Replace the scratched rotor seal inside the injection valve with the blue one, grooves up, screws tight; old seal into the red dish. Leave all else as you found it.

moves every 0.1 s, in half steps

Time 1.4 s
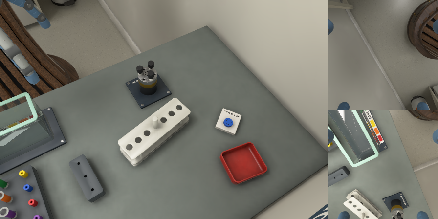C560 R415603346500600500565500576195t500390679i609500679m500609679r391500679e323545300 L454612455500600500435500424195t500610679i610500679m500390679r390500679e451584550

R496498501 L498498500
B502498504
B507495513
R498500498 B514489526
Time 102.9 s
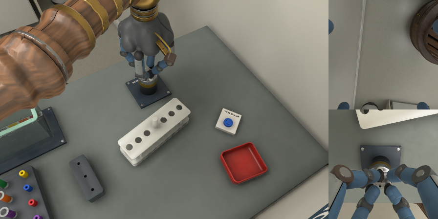C560 R491639364500600500406500533022t500479679i521500679m500521679r479500679e437559275 L459645491500600500494500400195t500610679i610500679m500390679r390500679e399617565

R496498499500594500500e500490502
R498498498500594500500
R498500498500594500500e503490506
R498500498500596500500
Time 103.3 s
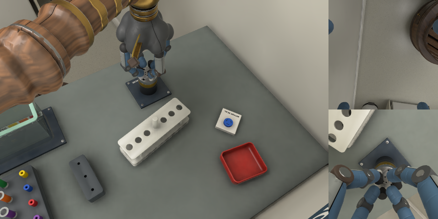C560 R491639364500600499451501587022t500479679i521500679m500521679r479500679e436556276 L459645491500600500494500400195t500610679i610500679m500390679r390500679e399617565

R498498498500596500500e501486504
R498498498500594500500e501484506
R498498498500594500500e501484506
R498498498502596500500
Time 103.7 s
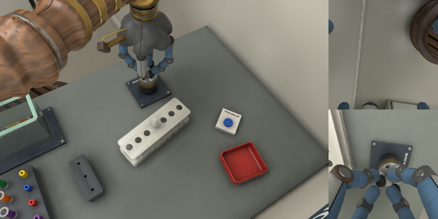C560 R490639364500600499522501598022t500479679i521500679m500521679r479500679e436552277 L459645491500600500494500400195t500610679i610500679m500390679r390500679e399617565

R498498498502596500500e501488506
R498500498500594500500
R498500500500594500500e501482508
R499498504500592500500
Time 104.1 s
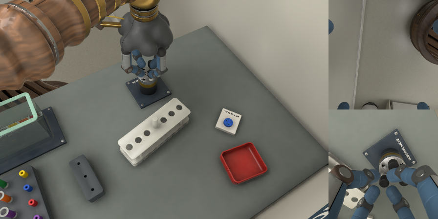C560 R491639364500600500581500558022t500479679i521500679m500521679r479500679e436548277 L459645491500600500494500400195t500610679i610500679m500390679r390500679e399617565

R498498511500592500500e507480515
R497500517502592500500e510480521
R498498521500590500500e510480521
R498498521500590500500e512484524
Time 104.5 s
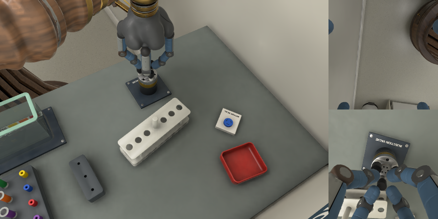C560 R490639368499600500600501493022t500479679i521500679m500521679r479500679e437543281 L459645491500600500494500400195t500610679i610500679m500390679r390500679e399617565

R498498523500590500500e512484524
R498498523502592498500e511480525
R503498516502594498500e508480523
R506498511500594500500e508480523
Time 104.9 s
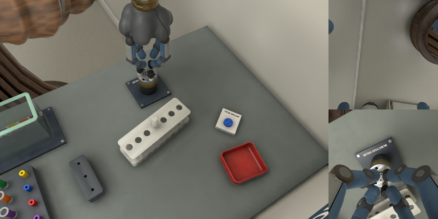C560 R491639373500600500571500429022t500479679i521500679m500521679r479500679e439538287 L459645491500600500494500400195t500610679i610500679m500390679r390500679e399617565

R507498507500596500500e506478523
R509498503502598500500e504478520
R504500501502598500500e501478516
R499502496500596500500
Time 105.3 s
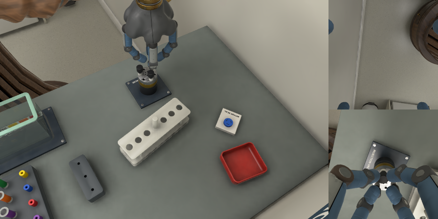C560 R493639374500600500504500400022t500479679i521500679m500521679r479500679e440532291 L459645491500600500494500400195t500610679i610500679m500390679r390500679e399617565

R497506496500576500500
R498514498500538498500
R498516498500510498500e510522498
hold
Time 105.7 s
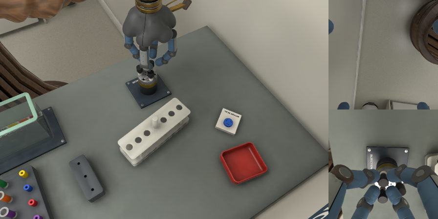C560 R493642374500600500478500403021t500479679i521500679m499520678r479500679e440532292 L459645491500600500494500400195t500610679i610500679m500390679r390500679e399617565

hold
R498500498m501502501
Rm501503501
Rt500505500i495500500m501497501r505500500
hold
Ri495500500
